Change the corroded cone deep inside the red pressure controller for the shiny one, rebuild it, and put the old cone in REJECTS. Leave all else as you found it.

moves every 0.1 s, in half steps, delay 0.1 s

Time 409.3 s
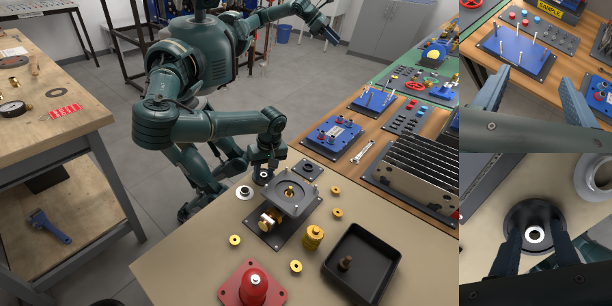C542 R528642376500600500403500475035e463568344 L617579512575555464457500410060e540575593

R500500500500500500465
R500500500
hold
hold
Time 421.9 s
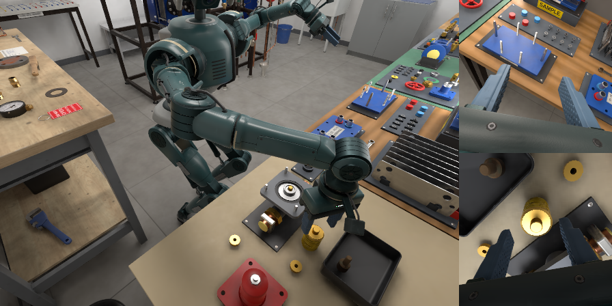C542 R552625321500600500403500475057e482566348 L617579512575555464457500410060e540575593

R498558499
R500550500
R500538500
R500522500
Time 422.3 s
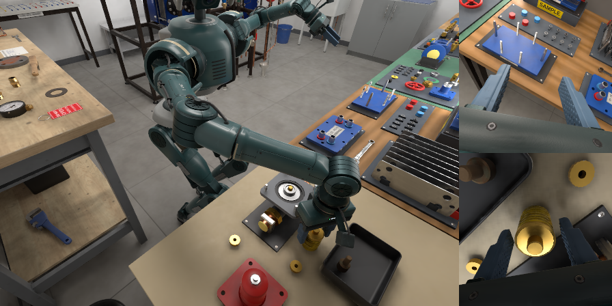C542 R551635321500600500403500475057e482570348 L617579512575555464457500410060e540575593

R500512500
hold
hold
R500500500500500500460
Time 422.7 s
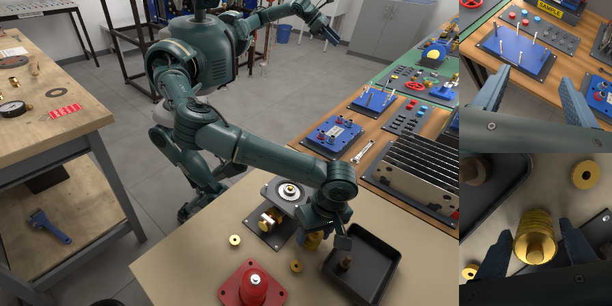C542 R551638321500600500403500475057e482571348 L617579512575555464457500410060e540575593

R500500500500500500460
R500500500500500500460
R500500500500500500460
R500500500500500500490
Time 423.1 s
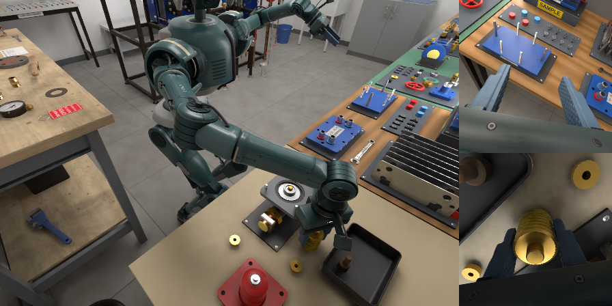C542 R551638321500600500403500475042e482571348 L617579512575555464457500410060e540575593

R500500500500500500490
R500500500500500500490
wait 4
R500474500500494500500
R500446500500486500500
R501416503501478498500
R498402506500474500500e490456503
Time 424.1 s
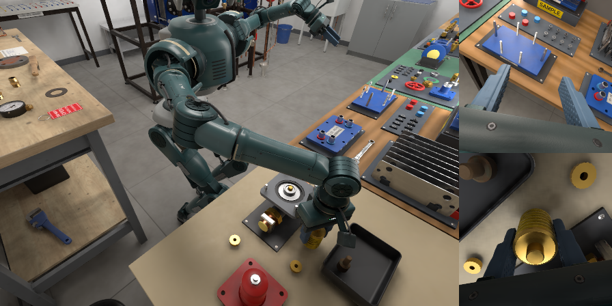C542 R551633320500600500404500471042e482570348 L617579512575555464457500410060e540575593

R494394515500474500500e488452502
R486398529500474500500e478456500
R476416551500472500500
R466440570500472500500
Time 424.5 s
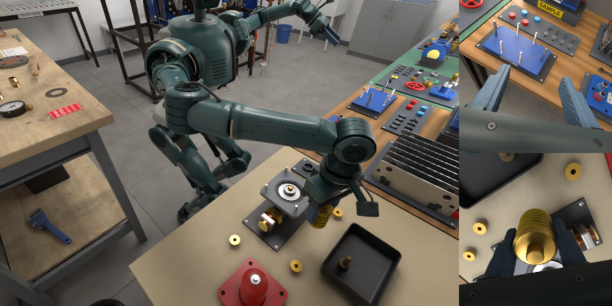C542 R550612324501600500411501454042e478561348 L617579512575555464457500410060e540575593

R458470584502472501500
R457494586502474501500
R467516567502478501500
R479528541502482501500
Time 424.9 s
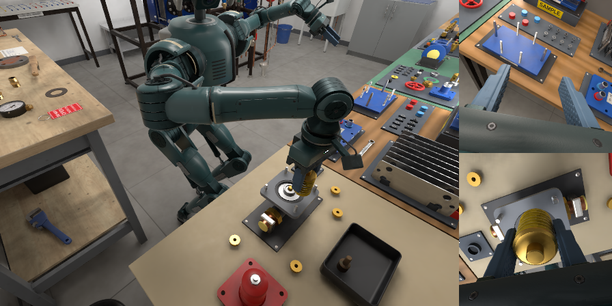C542 R541605341501600500424500435042e465559345 L617579512575555464457500410060e540575593

R491524518502490501500
hold
hold
hold
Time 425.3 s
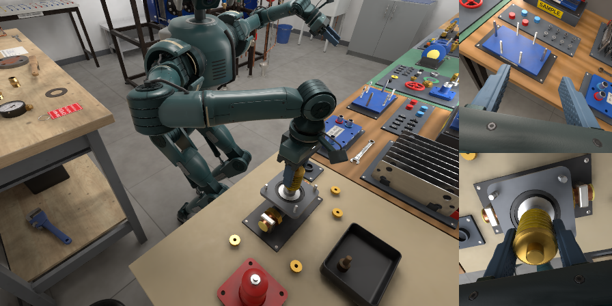C542 R539609345500600500428500431042e464560345 L617579512575555464457500410060e540575593

hold
R499508502
R499518502
R497526501
R498528499
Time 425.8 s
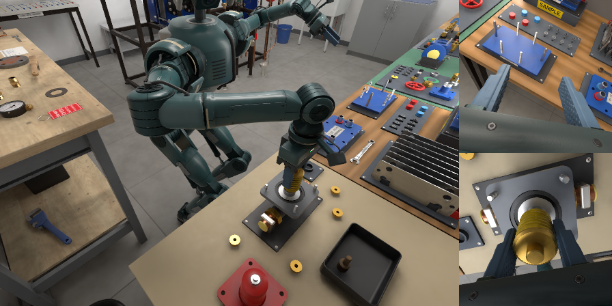C542 R539611345500600500428500431042e464561345 L617579512575555464457500410060e540575593

R500526500
R500520500
R500510500
hold
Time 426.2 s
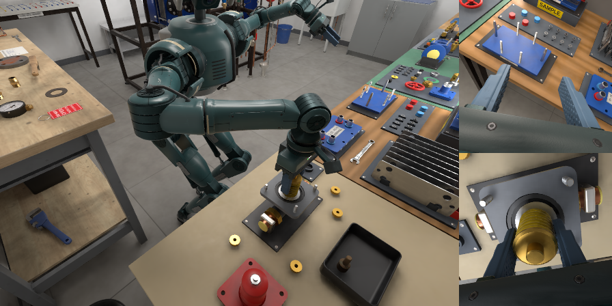C542 R539616345500600500428500431042e464562344 L617579512575555464457500410060e540575593

R500504500
hold
R500506500500498500515
hold
hold
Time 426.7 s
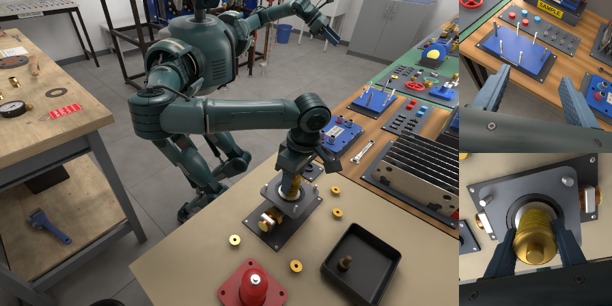C542 R539616345500600500428500430047e464562344 L617579513575555464457500410060e540575593

hold
R500494500
R500474500
R500450500e499478504
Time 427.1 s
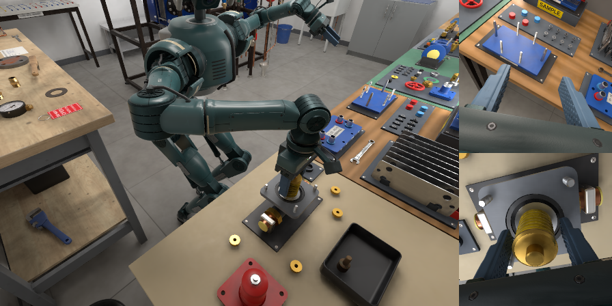C542 R539616345500600500429500430057e464563344 L617579512575555464457500410060e540575593

R500424500e500468506
R498408495500500500515
R489414474
R477436450
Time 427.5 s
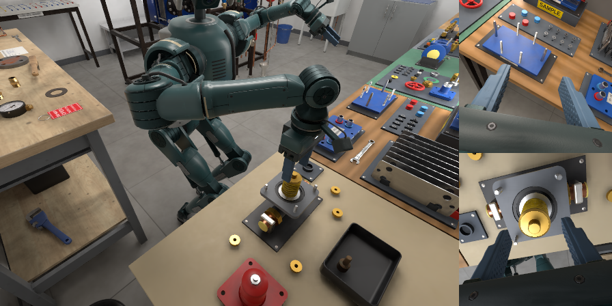C542 R539600344501600500429501430066e464557345 L617579512575555464457500410060e540575593

R464474428
R459506415
R454526409
R455530407
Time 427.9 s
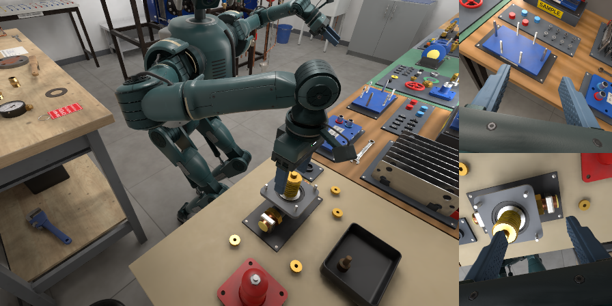C542 R530596327501600501429501430072e459558345 L617579512575555464457500410060e540575593

R456532409497500501500
R454532409
R456534411e492508499
R456538411
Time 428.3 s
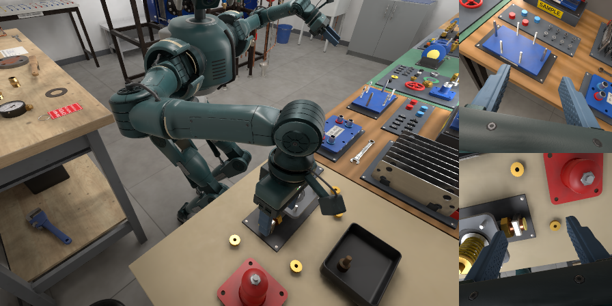C542 R522602310500600501429500430072e456561344 L617579512575555464457500410060e540575593

R458544417
R463552425
R474552447
R488546471
